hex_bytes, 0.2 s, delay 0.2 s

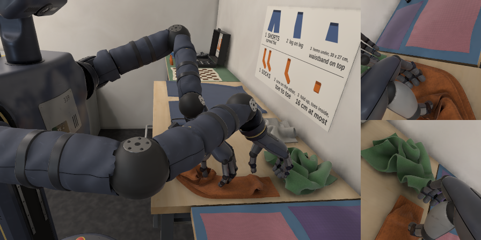R 258 418 545, 0 100 0, 100 0 5, 48, tips 15 15 124, 21 79 125, 4 79 125, -13 79 122, -27 81 109. L 116 456 545, 0 100 0, -80 0 60, 39, tips 15 -18 124, 21 -72 125, 4 -71 125, -12 -72 122, -28 -74 110. Base. Camera 624, 2 45 89, 100 -4 0

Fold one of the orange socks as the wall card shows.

8008008008008008007E28008008008008008008008008008008008008008008007F97F070B800800800A10800800800800800800800800800800800800800800800800800800
